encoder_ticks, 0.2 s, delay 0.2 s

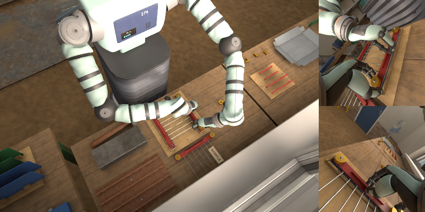R joints 56 18 -63 82 83 -63 -9, 417 90 32, -1 0 -100, 0 100 0, 1, tips 12 33 104, 20 46 105, 6 46 104. L joints 69 30 -72 52 139 -84 -72, 518 89 34, 0 0 -100, 49 87 0, 34, tips 13 -16 105, 20 -62 105, 5 -62 105. Torso joints 232. Base. Camera 709 -263 1001, -37 22 -90, 52 85 0
2688,2252,1328,2985,2996,1326,1940,1,12,33,104,20,46,105,6,46,104,2835,2385,1232,2637,3628,1087,1226,34,13,-16,105,20,-62,105,5,-62,105,232,0,0,2048

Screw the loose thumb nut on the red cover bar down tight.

2685,2251,1327,2982,2995,1329,1935,0,14,50,97,18,37,101,4,37,100,2798,2478,1221,2808,3508,1328,1414,34,13,-16,105,20,-63,105,5,-62,105,232,0,0,2048
